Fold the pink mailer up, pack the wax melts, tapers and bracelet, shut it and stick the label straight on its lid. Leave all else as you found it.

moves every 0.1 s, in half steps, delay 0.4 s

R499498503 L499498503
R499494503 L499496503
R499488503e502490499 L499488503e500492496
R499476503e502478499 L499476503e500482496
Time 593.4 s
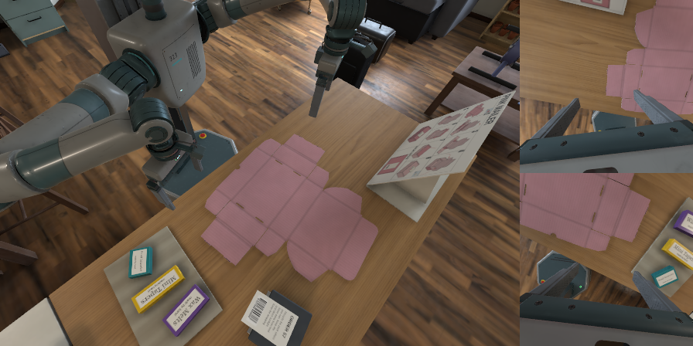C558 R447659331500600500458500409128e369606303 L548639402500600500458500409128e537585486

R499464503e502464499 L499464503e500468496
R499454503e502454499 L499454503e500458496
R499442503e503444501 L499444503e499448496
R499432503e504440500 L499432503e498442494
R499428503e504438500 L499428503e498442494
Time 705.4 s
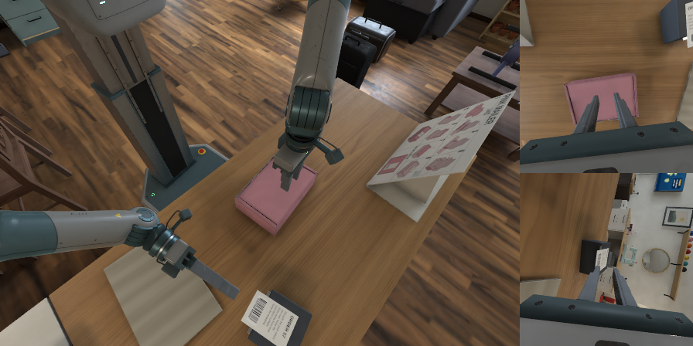C558 R487659262582531453527405485030e379574275 L521649332500600499440499420035e528538406

R533562485492500484500
R544568481489500483500
R548544479490500485500
R545518478494500490500e554542529
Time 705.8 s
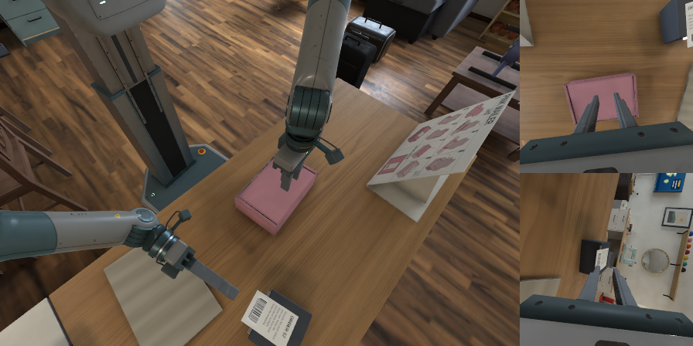C558 R487659262583530453527405485030e379574275 L521649332500600499440499420035e528538406

R540506480495500493500
R525500488
R513498495499502498500
hold
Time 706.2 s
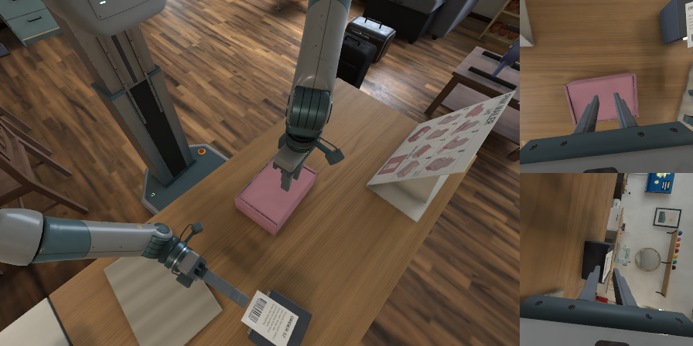C558 R495669258585520452518402490030e386586281 L521649332500600499440499420035e527538406

hold
hold
hold
hold
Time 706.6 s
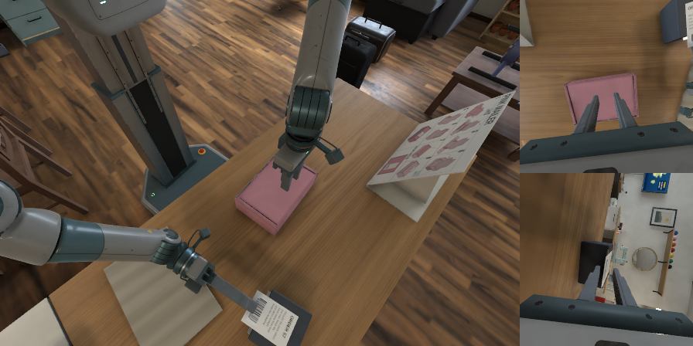C558 R499670256585517451515402491030e391589283 L521649332500600499440499420035e528538406

hold
R501496504
hold
hold
R499496503500500500470
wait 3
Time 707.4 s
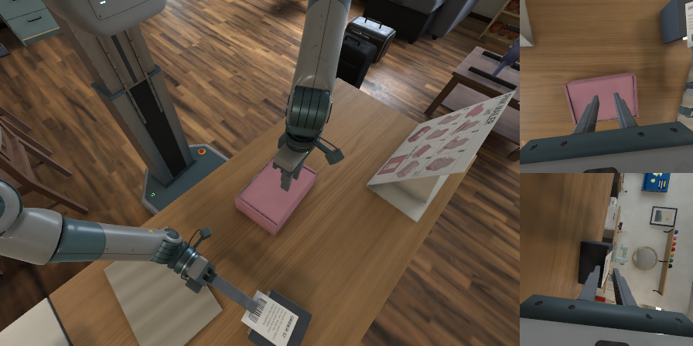C558 R499670256585517451515402491030e392589284 L521649332500600499440499420035e528538406

R493492505
R485484510
R467456521
R448414533e441444463
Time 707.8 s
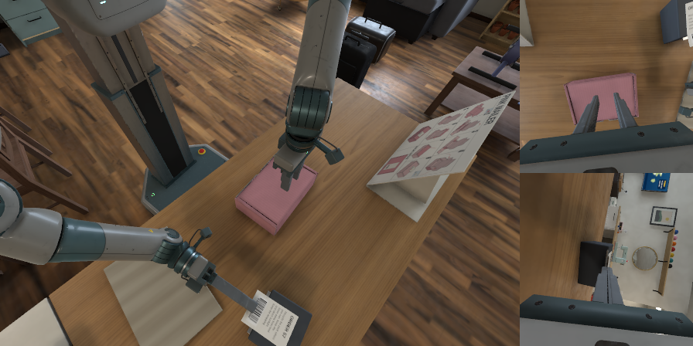C558 R499669256585517451515402491000e392589284 L521649332500600499440499420035e527538406

R441400546e434436461
R445422564499502498500e448458475
R467456592e483494496
R494480622499504498500e518526512
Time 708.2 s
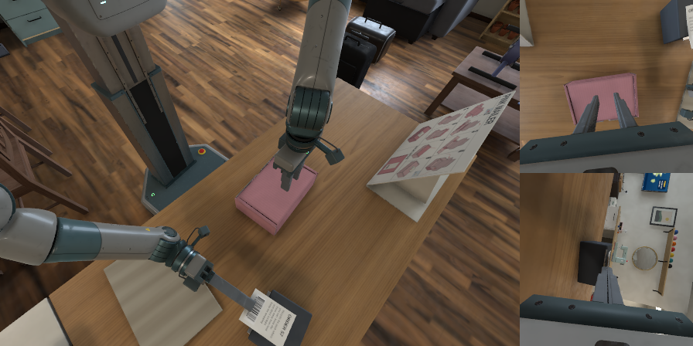C558 R497668257585518451515402491000e389587282 L521649332500600499440499420035e528538406

R520490651499506498500e551548527
R539494674498508501500e579566543
R551492686498508501500e600576558
R555494691500508500500e612582573
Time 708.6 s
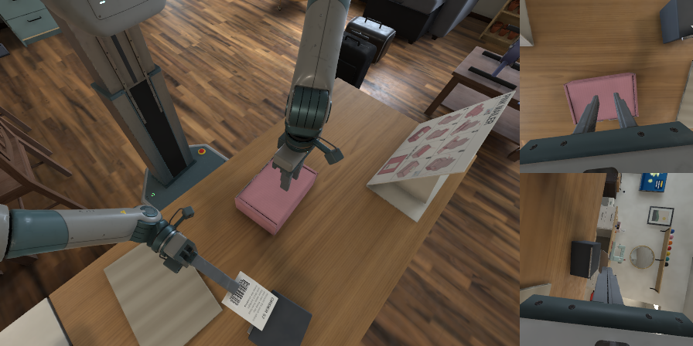C558 R488655266585518450515402491000e379579277 L521649332500600499440499420035e528538406

R554496685499506498500e612582583
R547498673499506498500e603578589
R538500655500506500500e590572589
R530504639500506500500e577564588
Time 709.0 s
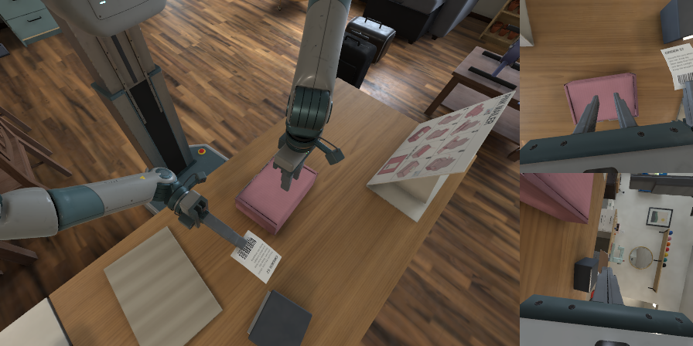C558 R493654293583518447515402491000e390588283 L521649332500600500440499420035e528538406

R526510623500506500500e566558588
R522518614e558554589
R517516590500504500500e545542573
R509510557
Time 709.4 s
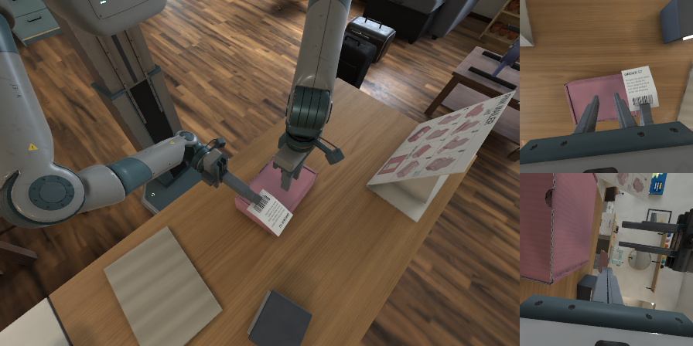C558 R501653321581517444514402490000e407601297 L521649332500600499440499420035e527538406

hold
hold
hold
hold
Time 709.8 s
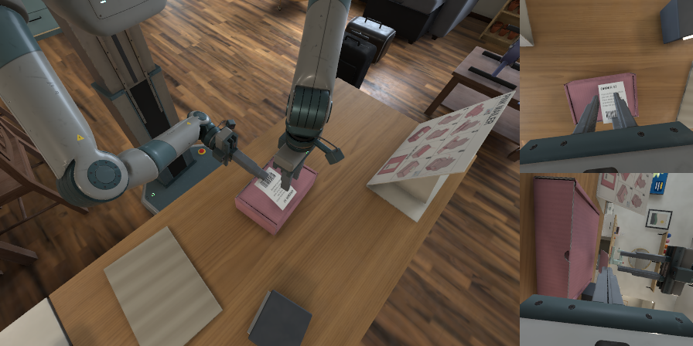C558 R506656340579517441514402490000e417611311 L521649332500600499440499420035e527538406

hold
hold
R500508500 L498508501
R501518497 L497520499e491520487
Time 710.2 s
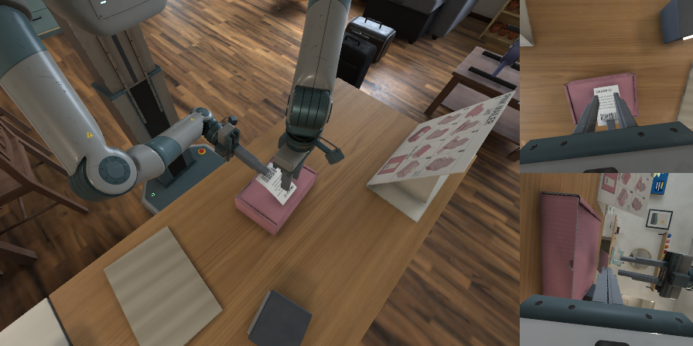C558 R506657343579518441514402489000e418612314 L521649332500600499440499420035e527538406

R500526500 L496540500e489536489
R498528501 L494556502e493562492
R493530505 L493568505e492570495
R490534508501500504500 L494572507e490572497
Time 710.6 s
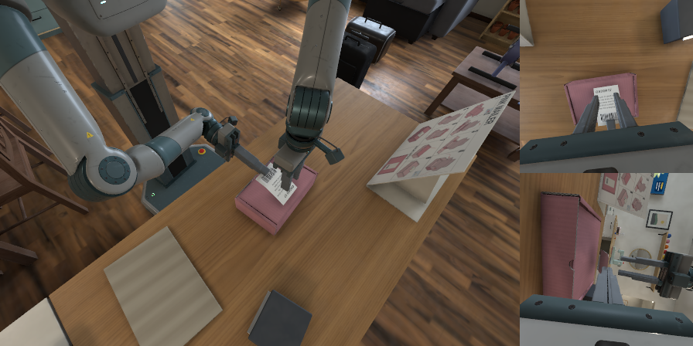C558 R506657343579518441514402489000e418612313 L521650332500600499440499420035e527539406

R491530510504500505500 L495564504499500498500
R490528508 L499554503
R491520505 L497544503
R495510504501500502500 L499534503
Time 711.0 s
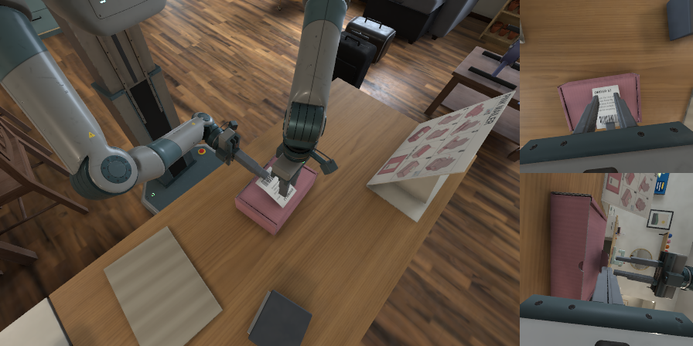C558 R506662343579518441514402489000e418614315 L521659332499600500440499420035e526546405

L499526503
L499520503
L499512503
hold
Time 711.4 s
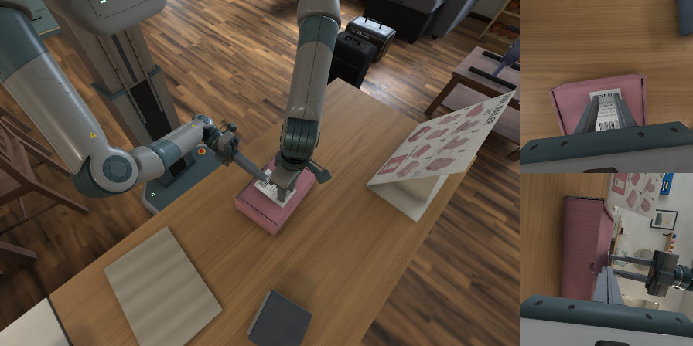C558 R505667344578520441516402488000e416616317 L520669332500600500440500420035e524554404

hold
R499498503500500500513
hold
hold
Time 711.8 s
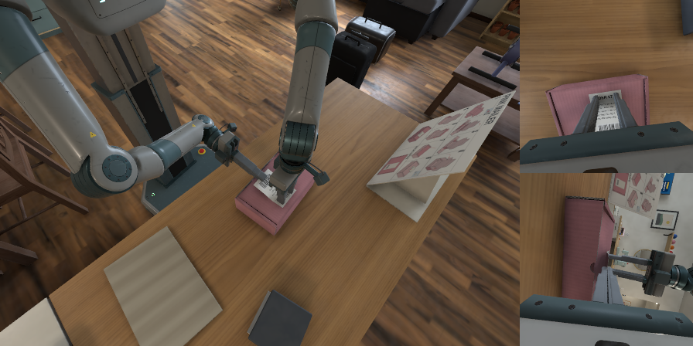C558 R505667344578521441517402488000e416616317 L520671332500600499440500420035e524557404

hold
R498496501
R498496501
R494494502
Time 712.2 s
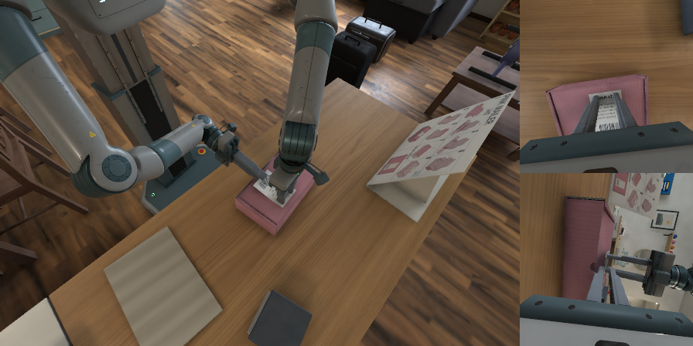C558 R505667344578521441517402488013e416616317 L520671332501600499440500420035e524557404

R477490518
R454484535e477520507
R432478552503500503500e451538512
R425472555505502507500e431548516 L497508503
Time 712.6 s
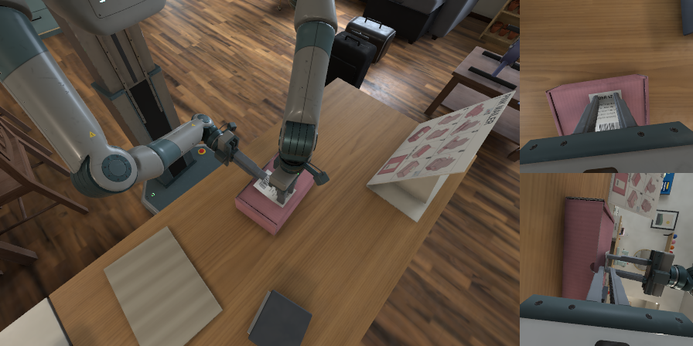C558 R504667345578521441517402488013e416616317 L520671332501600499440500420035e523557404

R436470535507502508500e424540508 L495496504
R453472507508500510500e429524493 L488486509
R458474475509500512500 L465484526
R452476452509500512500 L448490542e523492526
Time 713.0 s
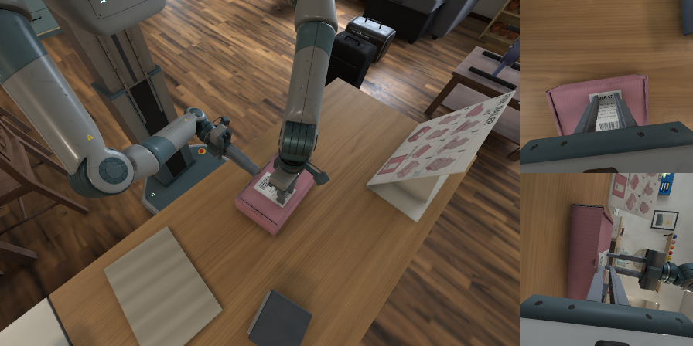C558 R497664350578522441518402487013e413618318 L520671332501600499440500420035e524557404

R438478429509500512500 L449508539
R427480410509500512500 L467520526
R415484391509500512500e403428398 L485520512
R410488383509500512500e395418399 L495510504
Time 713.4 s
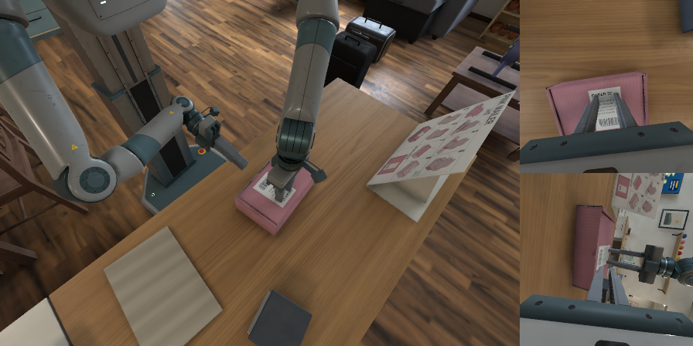C558 R489660351576530442524405482013e401623317 L518670334500600500440500420035e525555404

R431492411e420434426 L492498507
R462496451 L485486512
R488496485501500502500 L466484528
L454488541
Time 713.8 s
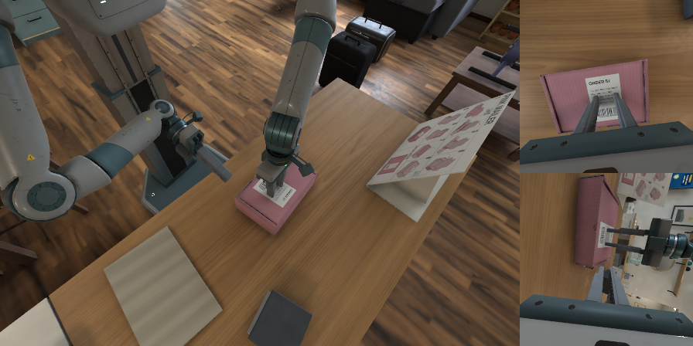C558 R476657336574539444531408477013e388616304 L513671338501600499440500420035e527556407

L455506539
L469522525
L485522510
hold
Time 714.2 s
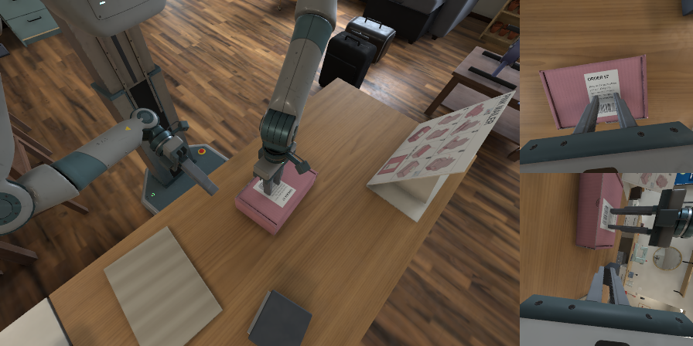C558 R470657326573542446533409474013e377608294 L510670340500600500440500420035e527554408

hold
hold
hold
hold
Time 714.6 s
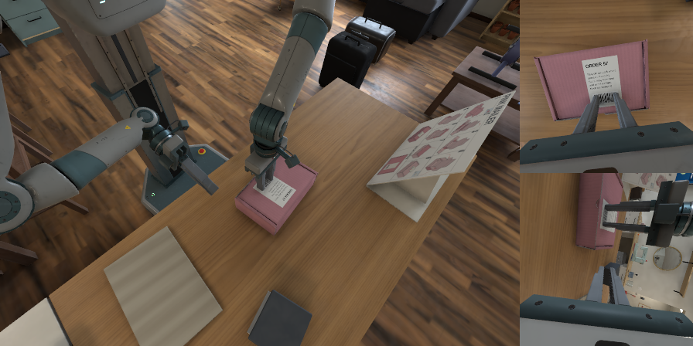C558 R469656327572542445534409475013e377607294 L505671343501600499440500420035e528554409

hold
R501500502
hold
hold
R500500500
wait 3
R496490489501500504540 L497478503501500502540e501484497
R491480478504500505540 L500444506501500502540e511458506
R487472466505500507540 L517416521501500502534e529436530
R483470466505500509537 L538404548e546428557
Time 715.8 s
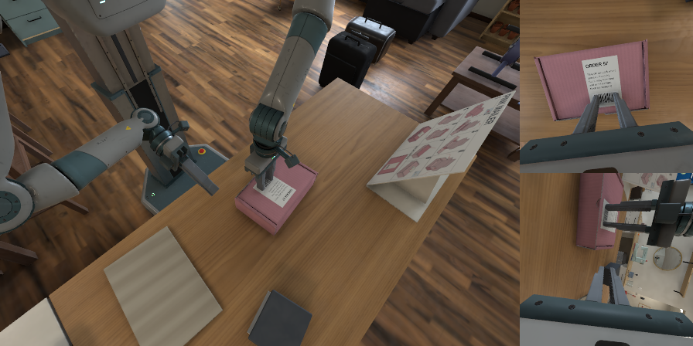C558 R470657327572542445534409474013e377607294 L505671343501600499440500420035e528554409

R483470466505500509500e476452466 L570410587e561426592
R485472467505500509500e485462478 L595418618e568426622
R486470465505500509500e473446470 L607428632e568434637
R487474466505498509500e474450471 L605440633e558446640
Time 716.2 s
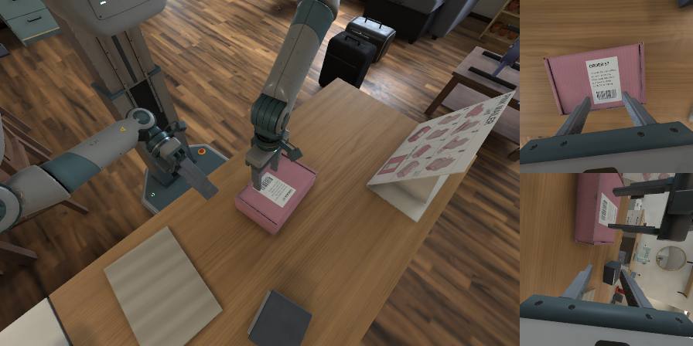C558 R468654322571545446536411472080e375604291 L506663345500600500440500420089e530549410

R488480475e479458478 L592450621e547472638
R491490488503500503500 L579458609e539496635
L569468600e529502620
L564474589e519496600
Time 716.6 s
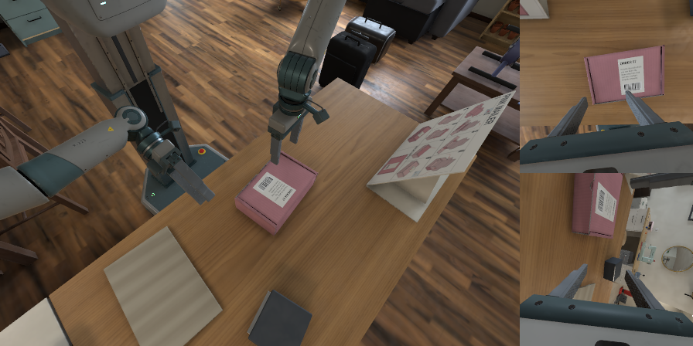C558 R466650316569551448541414470090e372597286 L521650363500600499440499420090e541536428

L545484562
hold
L504496511
hold
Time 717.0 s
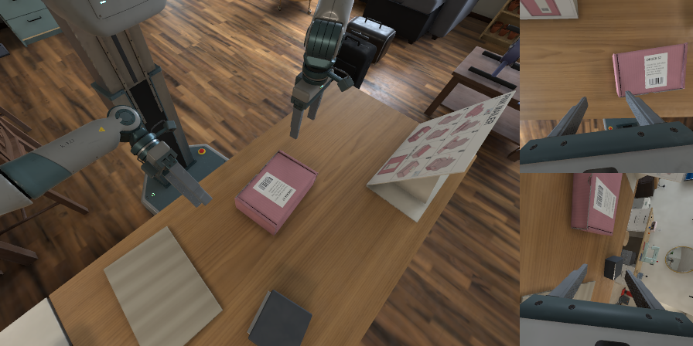C558 R465648314568553449543415468090e369592283 L535643381500600499440499420090e548532451

hold
hold
hold
hold
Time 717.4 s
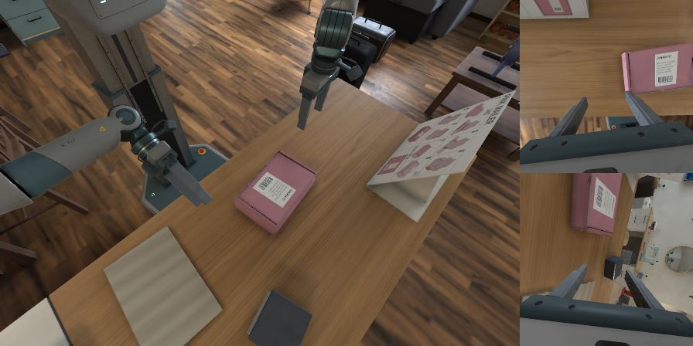C558 R465648314568553449542415468090e369592283 L539642386500600500440500420090e549531459

hold
hold
hold
hold
hold
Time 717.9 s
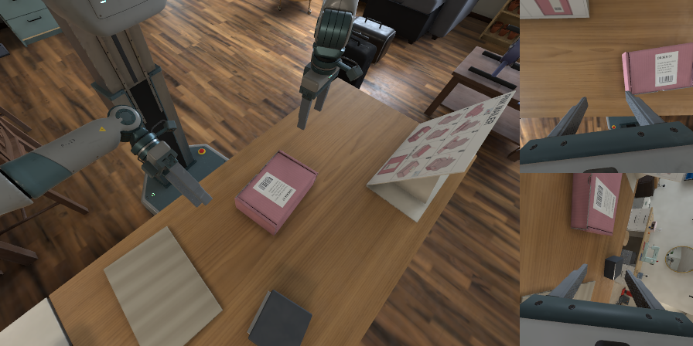C558 R465648314568553449542415468090e369592283 L539642386500600500440500420090e549531459

hold
hold
hold
hold
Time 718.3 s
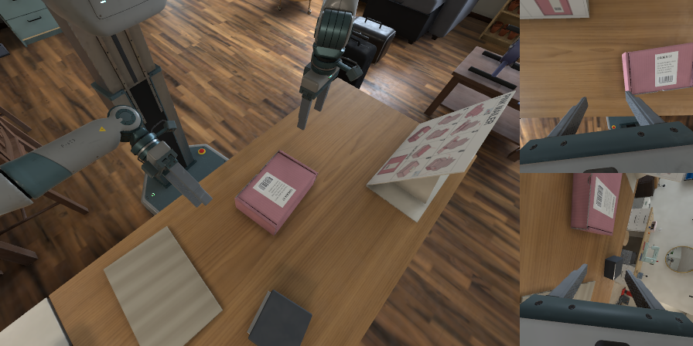C558 R465648314568553449542415468090e369592283 L539642386500600500440500420090e549531459

hold
hold
hold
hold
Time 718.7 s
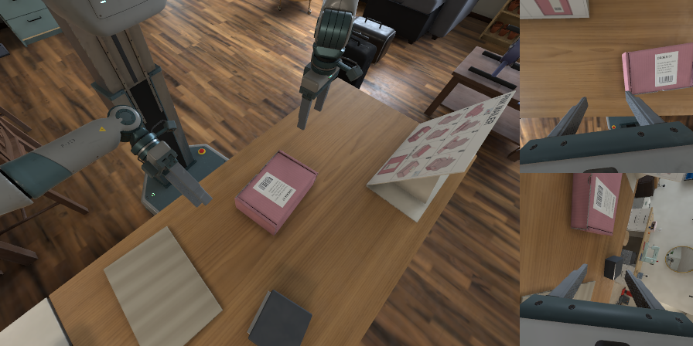C558 R465648314568553449542415468090e369592283 L539642386500600500440500420090e549531459

done
